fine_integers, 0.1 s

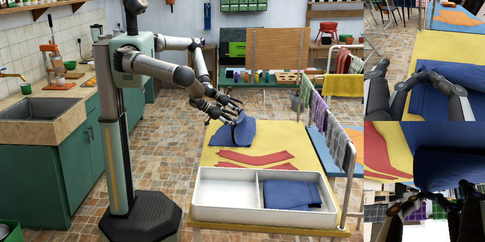R 606 -96 132, 85 -1 -53, 1 100 0, 0, tips 0 -7 143, 23 78 145, 0 11 145, -23 77 145. L 639 231 95, 85 1 -53, 1 -100 0, 0, tips 0 17 144, 23 -78 145, 0 0 145, -23 -87 141. Base. Camera 637 -1884 869, -16 91 -37, 99 16 -4
60635,-9552,13214,87,21237,-116,33,0,-743,14294,2303,7760,14498,0,1060,14517,-2303,7747,14499,63934,23065,9463,-27445,-99,-15197,0,0,1664,14436,2303,-7816,14514,0,2,14534,-2303,-8716,14126,0,0,0

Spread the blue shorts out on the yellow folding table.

58895,-9475,11807,68,21057,-140,0,0,1899,12506,2303,7800,14487,0,-3212,11249,-2303,7814,14490,63110,23091,8835,-27345,-78,-15325,0,0,-1541,12602,2303,-7780,14530,0,4095,10851,-2303,-8880,14051,-8,3,0
